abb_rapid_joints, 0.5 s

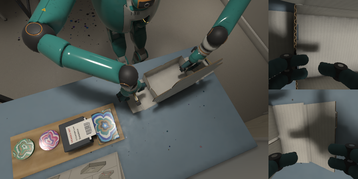R joints 79 64 -72 95 94 -76 136, 488 -233 79, -1 12 -99, -1 -99 -12, 43, tips 0 -31 129, 12 29 130, -12 29 131. L joints 91 49 -87 92 -82 62 -31, 489 85 63, 1 -22 -97, 0 -97 22, 14, tips 0 16 129, 12 -15 131, -12 -15 131. Torso joints 479. Base. Camera 671 -354 742, -28 20 -94, 47 88 4
T_ROB_R: MoveAbsJ [78.6,64.3,-72.4,94.6,93.6,-76.3,136.5], vmax, fine, tool0;
T_ROB_R: g_MoveTo 43.5;
T_ROB_R: Set_thumb [0.0,-31.3,129.5];
T_ROB_R: Set_index [11.5,29.3,130.3];
T_ROB_R: Set_middle [-11.5,29.2,130.5];
T_ROB_L: MoveAbsJ [90.8,49.3,-87.3,92.2,-82.4,62.0,-30.7], vmax, fine, tool0;
T_ROB_L: g_MoveTo 13.9;
T_ROB_L: Set_thumb [0.0,15.9,129.1];
T_ROB_L: Set_index [11.5,-14.8,130.7];
T_ROB_L: Set_middle [-11.5,-15.3,131.3];
Set_torso [479.4];
Set_base [0.0,0.0,0.0];

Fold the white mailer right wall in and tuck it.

T_ROB_R: MoveAbsJ [76.0,66.4,-74.3,91.4,94.1,-72.6,130.3], vmax, fine, tool0;
T_ROB_R: g_MoveTo 43.4;
T_ROB_R: Set_thumb [0.0,-31.1,129.7];
T_ROB_R: Set_index [11.5,29.3,130.4];
T_ROB_R: Set_middle [-11.5,29.3,130.7];
T_ROB_L: MoveAbsJ [90.2,49.4,-87.3,92.2,-82.6,61.2,-31.3], vmax, fine, tool0;
T_ROB_L: g_MoveTo 19.4;
T_ROB_L: Set_thumb [0.0,15.9,128.8];
T_ROB_L: Set_index [11.5,-20.2,134.2];
T_ROB_L: Set_middle [-11.5,-21.3,134.3];
Set_torso [477.7];
